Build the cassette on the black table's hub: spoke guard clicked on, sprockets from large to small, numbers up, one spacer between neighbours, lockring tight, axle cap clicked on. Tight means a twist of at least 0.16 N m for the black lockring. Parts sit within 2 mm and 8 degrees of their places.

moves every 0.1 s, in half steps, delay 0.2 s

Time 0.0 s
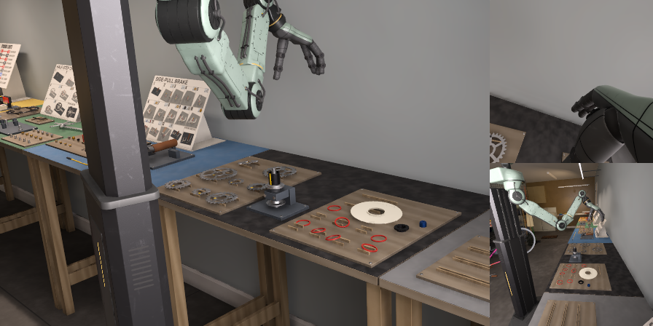C516 R534572747500600500591500541115t519487648i527625649m505626650r484626645e492577673

hold
B500500498
B500500494
B500500488
B500500482
B500500476
R504500499 B500500470
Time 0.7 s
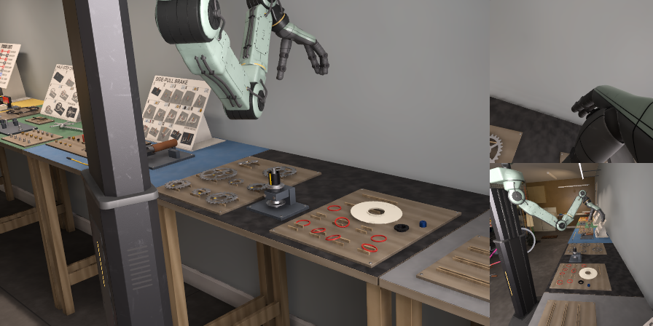C516 R538572745500600500592500539115t519487648i527625649m505626650r484626645e493577673

B500500464
B500500460
B500500455
R499498498 B500500451
B500500447
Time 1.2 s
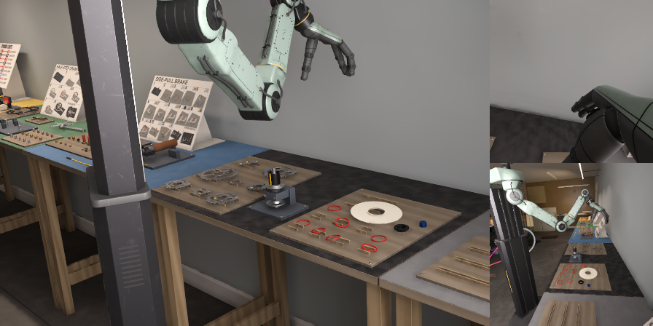C516 R558572732500600500597500526115t519487648i527625649m505626650r484626645e503577667

R501500497 B500500443
B500500439
B500500437
B500500435
B500500434
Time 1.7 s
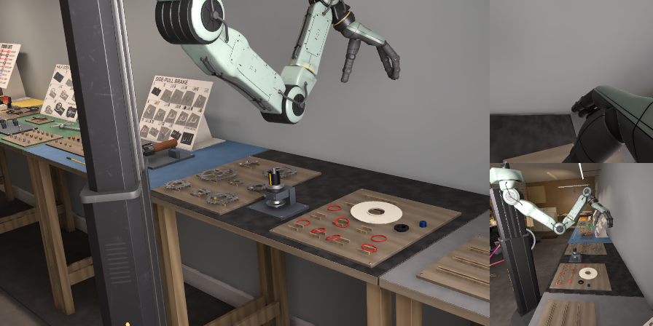C516 R587572705500600500600500505115t519487648i527625649m505626650r484626645e518577654

B500500433
B500500432
B500500431
B500500432
B500500433
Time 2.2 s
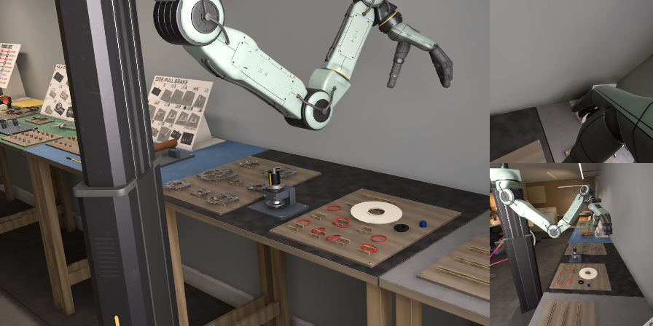C516 R612572666500600500598500479115t519487648i527625649m505626650r484626645e533577634

B500500434
B500500436
B500500439
B500500442
B500500445
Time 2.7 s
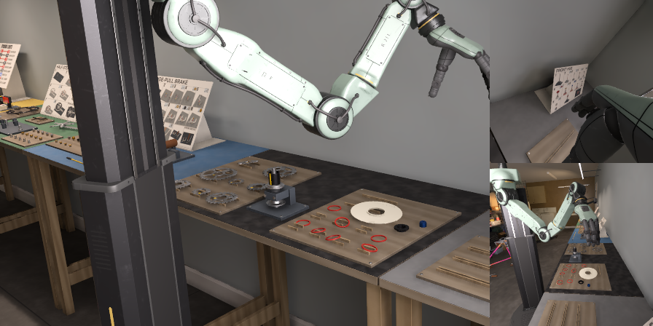C516 R626572623500600500589500455115t519487648i527625649m505626650r484626645e542577612

B500500450
B500500454
B500500458
B500500463
R501500502 B500500469
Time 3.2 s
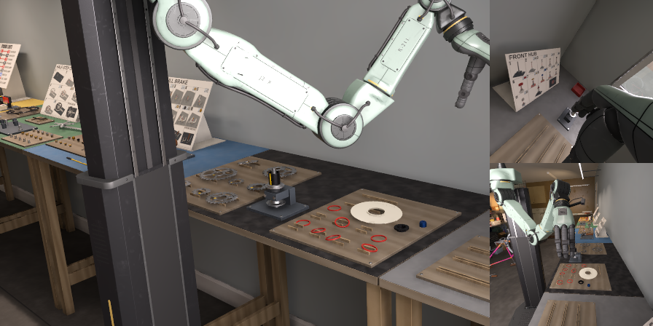C516 R629572588500600500579500438115t519487648i527625649m505626650r484626645e545577593

B500500474
R499498503 B500500479
B500500485
R501500502 B500500492
R501500502 B499500497
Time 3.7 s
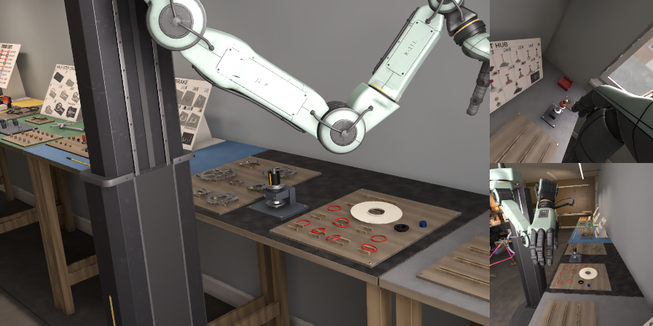C516 R628572569500600500572500430115t519487648i527625649m505626650r484626645e544577582

B491500497
B479500493
B467500489
B458500486
B451501483
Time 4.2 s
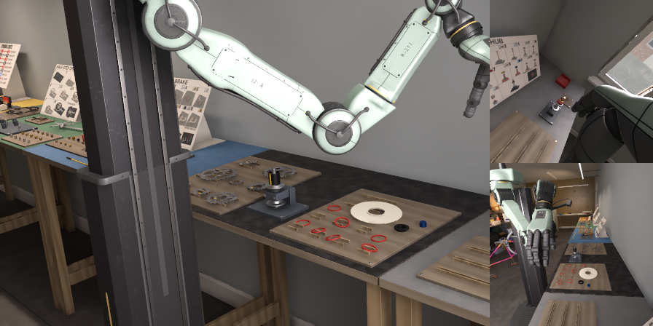C516 R626573568499600500570501429115t519487648i527625649m505626650r484626645e541577583

B448501481
B448501482
B451501484
B457501486
B467500489
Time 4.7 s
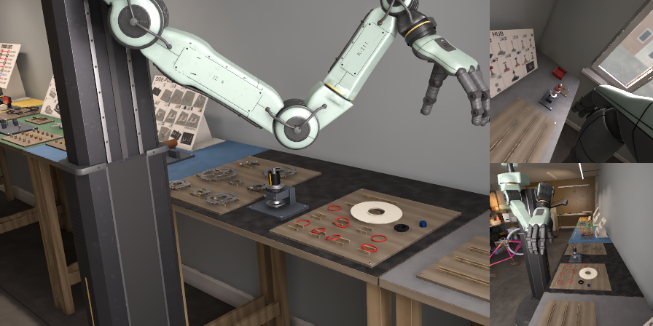C516 R603572578500600500565500424115t519487648i527625649m505626650r484626645e523577597

B479500493
B491500497
B499500503
B501500509
B501500515
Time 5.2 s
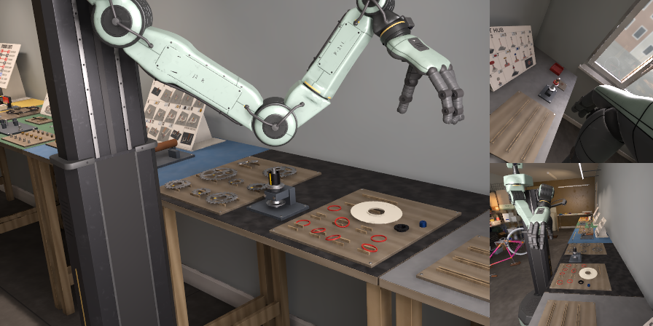C516 R593572583500600500563500422115t519487648i527625649m505626650r484626645e512577605

B500500522
R498498507 B500500528
B500500533
B500500538
B500500543
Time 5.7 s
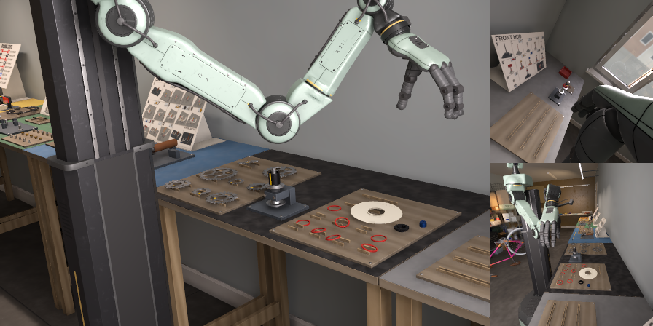C516 R596572594500600500568500427115t519487648i527625649m505626650r484626645e513577611

B500500548
R497498503 B500500552
B500500556
B500500559
B500500562
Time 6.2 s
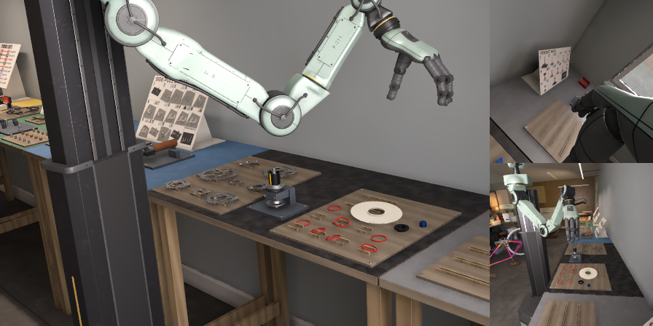C516 R598572629500600500581500441115t519487648i527625649m505626650r484626645e514577627

R500500500 B500500564
B500500566
B500500568
B500500569
B500500568
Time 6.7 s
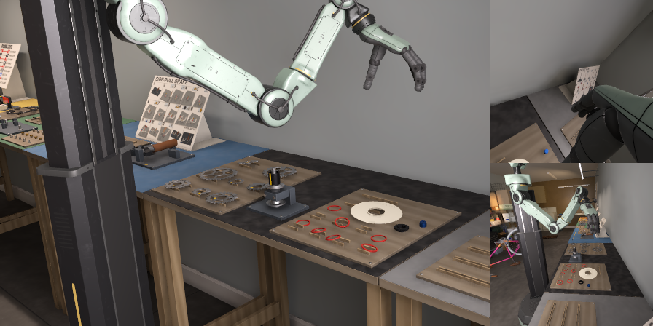C516 R591572672500600500593500463115t519487648i527625649m505626650r484626645e510577650

B500500567
B500500567
B500500565
B500500563
B500500560
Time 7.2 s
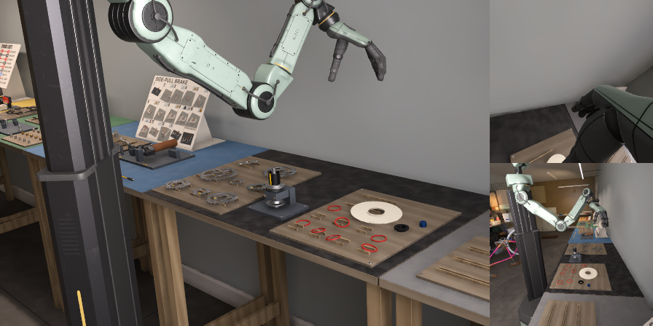C516 R573572715500600500599500488115t519487648i527625649m505626650r484626645e500577672

B500500557
B500500553
B500500550
B500500545
B500500540
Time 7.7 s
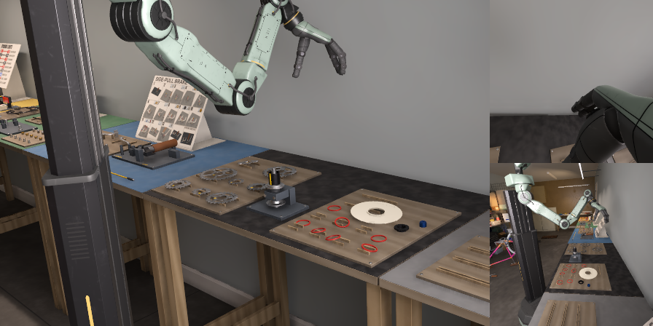C516 R549572747500600500600500510115t519487648i527625649m505626650r484626645e486577689

B500500534
R501500497 B500500529
B500500523
B500500517
R503498497 B500500511
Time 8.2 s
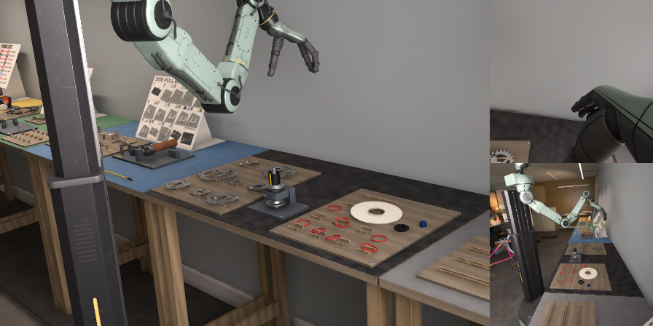C516 R530572763500600500597500523115t519487648i527625649m505626650r484626645e476577698

B500500505
R502500499
hold
hold
hold
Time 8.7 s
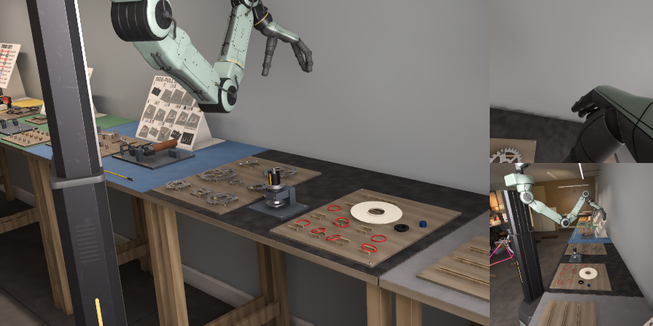C516 R527572766500600500596500526115t519487648i527625649m505626650r484626645e473577700

Ri499500500m500496500
Ri497500500m500472496r500482501
Ri494500500m501440475r500449490
Ri494500499m502441453r502428457
Rm502465451r503448439
Rm502487472r502480450
Rm501496490
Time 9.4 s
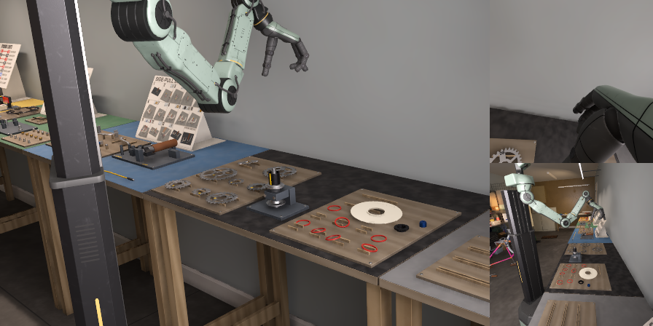C516 R527572766500600500597500526088t519487647i521623649m506565622r484568630e473577700

Rm500498494
Rt500501500i499500500
R503510484500498500500t500504501i499497500
R508524461500496500500t500507501i500494500
R513540434500492500500t500509501i500492500
